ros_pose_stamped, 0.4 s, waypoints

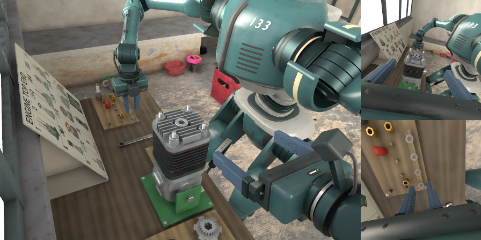R 329 -247 776, -1 -1 -100, -100 0 1, 25. L 311 304 1072, 1 -97 -26, -100 -1 0, 110. Base. Camera 563 511 1366, -39 -67 -63, -89 45 6
right_pose: {position: {x: 0.3294, y: -0.2472, z: 0.7758}, orientation: {x: 0.708, y: -0.706, z: -0.001, w: 0.008}}
right_gripper: {position: 0.0252}
left_pose: {position: {x: 0.3110, y: 0.3044, z: 1.0722}, orientation: {x: 0.562, y: -0.560, z: 0.432, w: 0.428}}
left_gripper: {position: 0.1095}
base: {forward: 0.0000, left: 0.0000, turn_left: 0.000}

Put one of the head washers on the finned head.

right_pose: {position: {x: 0.3296, y: -0.2407, z: 0.7470}, orientation: {x: 0.708, y: -0.706, z: -0.001, w: 0.008}}
right_gripper: {position: 0.0222}
left_pose: {position: {x: 0.3110, y: 0.3044, z: 1.0723}, orientation: {x: 0.562, y: -0.561, z: 0.432, w: 0.428}}
